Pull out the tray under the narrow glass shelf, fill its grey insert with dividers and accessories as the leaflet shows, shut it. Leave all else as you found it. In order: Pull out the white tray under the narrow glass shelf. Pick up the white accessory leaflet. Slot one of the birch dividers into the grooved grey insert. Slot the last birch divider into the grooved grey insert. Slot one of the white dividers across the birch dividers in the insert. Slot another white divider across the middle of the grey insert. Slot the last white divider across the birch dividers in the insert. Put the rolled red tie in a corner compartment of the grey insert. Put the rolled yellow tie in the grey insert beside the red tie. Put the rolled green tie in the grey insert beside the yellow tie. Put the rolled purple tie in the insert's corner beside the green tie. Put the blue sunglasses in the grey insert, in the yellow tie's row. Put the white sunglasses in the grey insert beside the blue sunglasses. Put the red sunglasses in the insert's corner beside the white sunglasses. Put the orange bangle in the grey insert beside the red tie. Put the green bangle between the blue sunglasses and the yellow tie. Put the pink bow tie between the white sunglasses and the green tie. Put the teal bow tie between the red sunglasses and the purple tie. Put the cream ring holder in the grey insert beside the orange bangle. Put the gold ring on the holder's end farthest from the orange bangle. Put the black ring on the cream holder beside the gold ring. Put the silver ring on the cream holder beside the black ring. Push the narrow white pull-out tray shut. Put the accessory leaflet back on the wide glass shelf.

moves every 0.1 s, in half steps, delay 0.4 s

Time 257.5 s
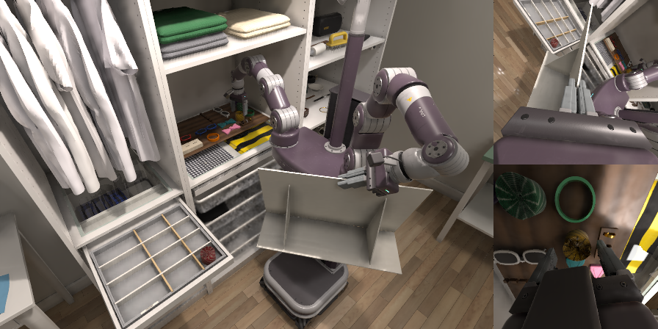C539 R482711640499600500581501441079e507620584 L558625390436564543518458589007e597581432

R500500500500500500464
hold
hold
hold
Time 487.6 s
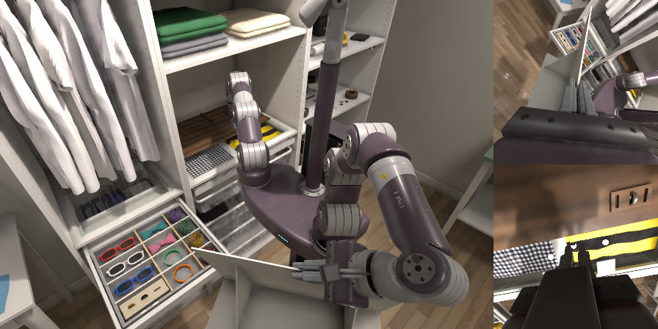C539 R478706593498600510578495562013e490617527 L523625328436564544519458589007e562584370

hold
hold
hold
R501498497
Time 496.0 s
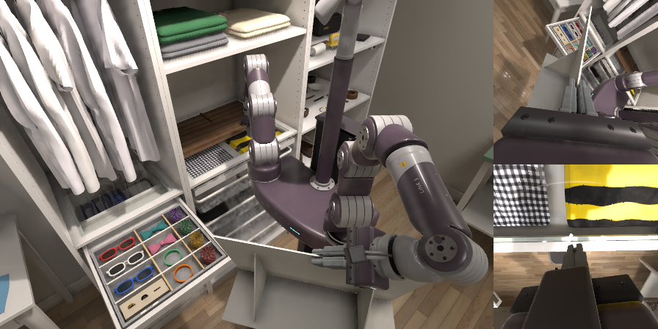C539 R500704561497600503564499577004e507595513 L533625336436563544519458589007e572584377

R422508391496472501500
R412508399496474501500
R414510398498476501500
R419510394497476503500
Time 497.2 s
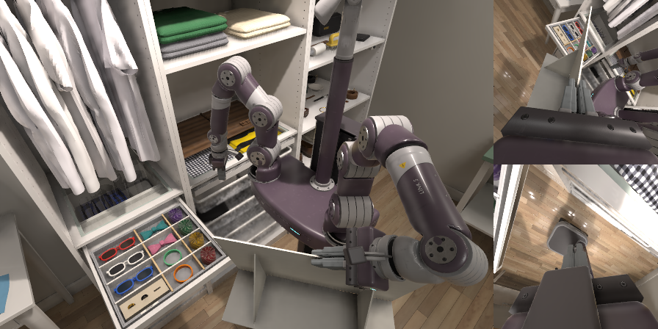C539 R466709486499600502510498599004e488587476 L533625335436563544519458589007e572584377

R453510370494476500500
R450510373494474500500
R447510377496474499500
R445512377496474501500
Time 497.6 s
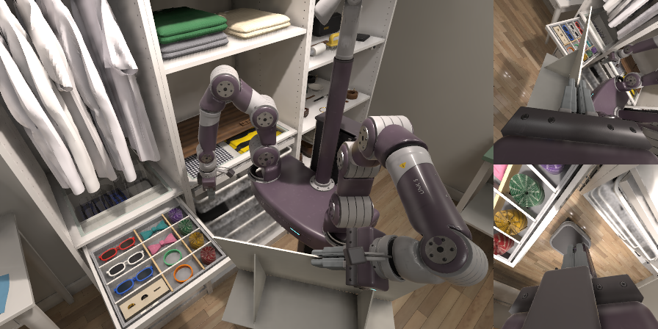C539 R457712459498600502492498600004e482589462 L533625335436563544519458589007e572584377

R442512376496476501500
R440512377496476501500
R439512379496476501500
R440512381496476501500
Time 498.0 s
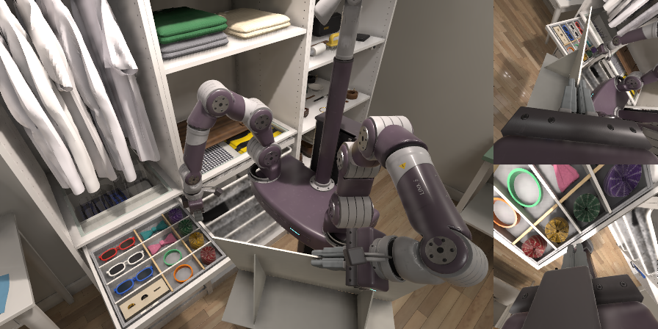C539 R446714432498600500474499597004e475594446 L533625335436563544519458589007e572584377

R440512381496474501500
R440512381499474503500
R444514388499476503500
R451516402497480503500
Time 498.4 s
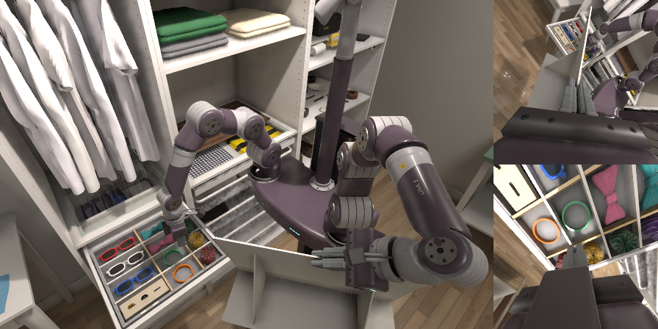C539 R434717406498600499457500590004e468604432 L533625335436563544519458589007e572584377

R469520439496488501500
R486522471
R495514491
hold
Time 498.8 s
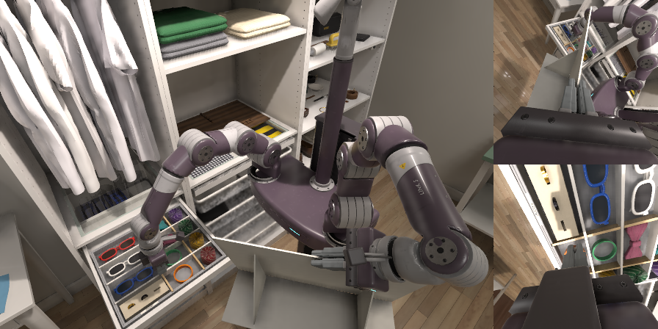C539 R421720381498600500441499581004e462620419 L533625335436563544519458589007e572584377

hold
hold
hold
hold
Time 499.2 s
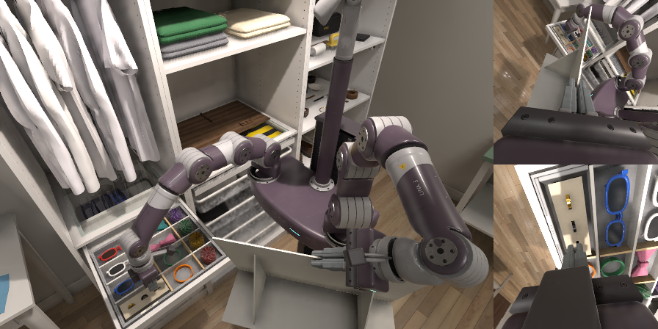C539 R417724372498600498437500578004e460630415 L533625335436563544519458589007e572584378

hold
R502498506
hold
hold
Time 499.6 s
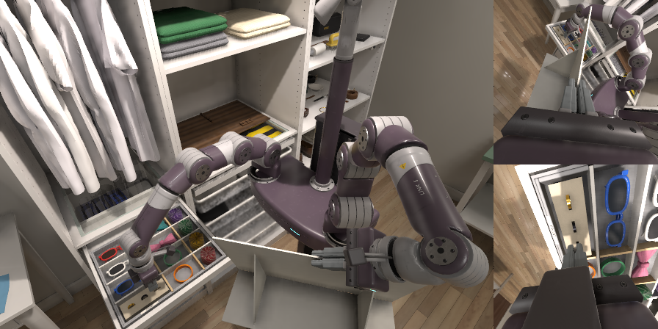C539 R417724372498600498437500578004e460630415 L533625335436563544519458589007e572584377

R501498504
hold
hold
hold
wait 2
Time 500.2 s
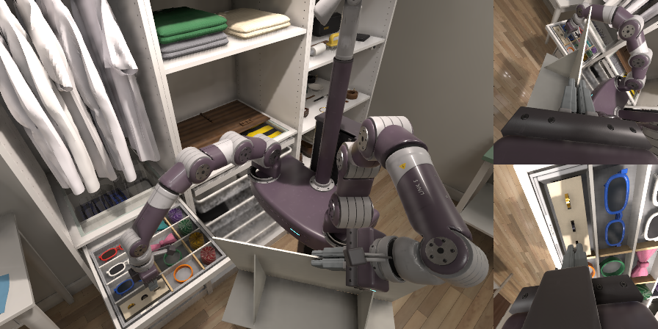C539 R417724373498600498437500578004e460629415 L533625335436563544519458589007e572584378

hold
R501510504499498503500
R500522506
R500522506
R499514504
R501510504
R501508504
hold
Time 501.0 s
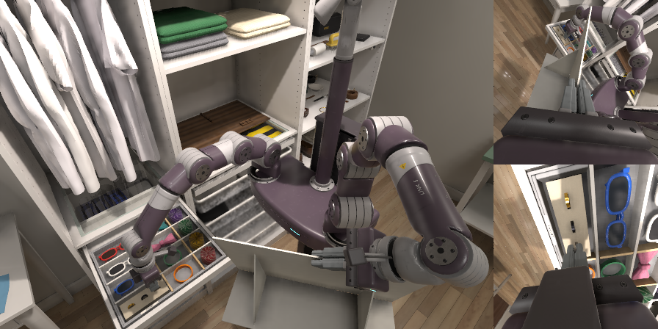C539 R417726373497600498436500577004e460630415 L533625335436563544519458589007e572584378

R501500502
hold
hold
hold
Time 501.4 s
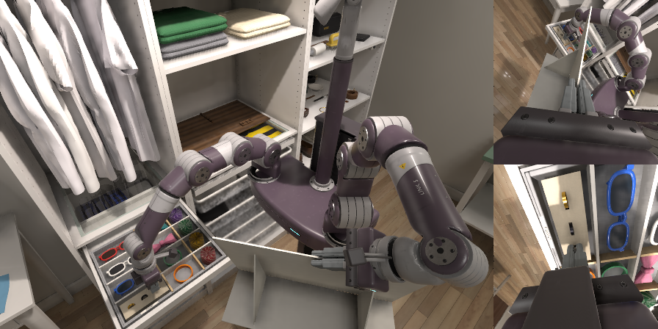C539 R417729374497600498436500577004e459632414 L533625335436563544519458589007e572584378

R503504501
R503510501
hold
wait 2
R501498504500500500510
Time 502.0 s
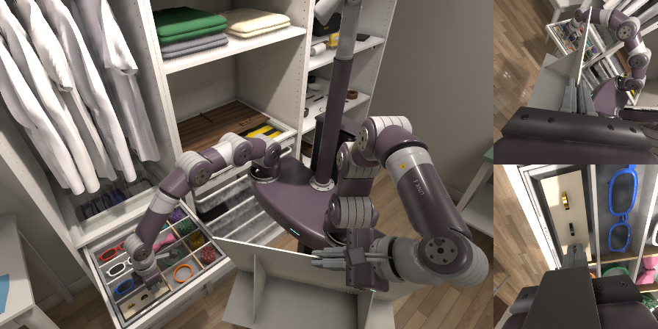C539 R417731374497600498436500577004e459633414 L533625335436563544519458589007e572584378

R501498504500500500509
hold
hold
hold
hold
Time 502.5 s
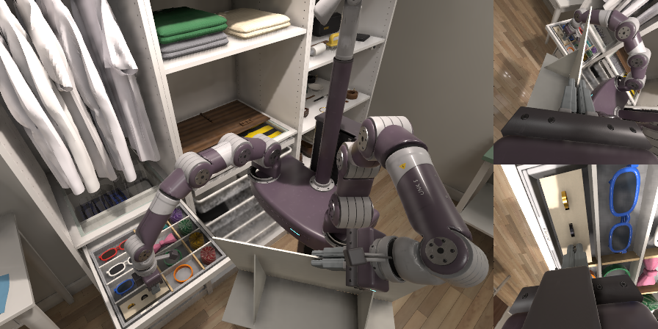C539 R417731374497600498436500577014e459633414 L533625335436563544519458589007e572584378

hold
hold
R503462501
R515430501
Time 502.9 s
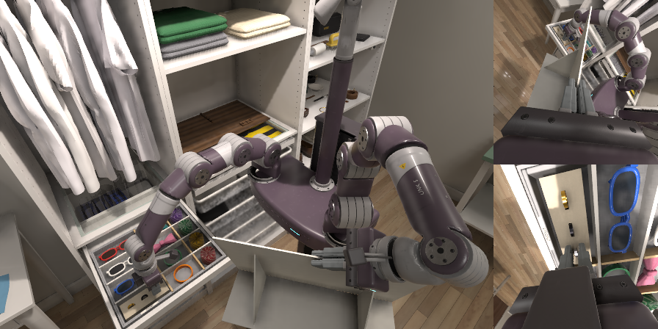C539 R417731374497600498436500577013e459633414 L533625335436563544519458589007e572584378

R557442500
R602472498501500497500
R623490495503500497500
R627496494503500497500
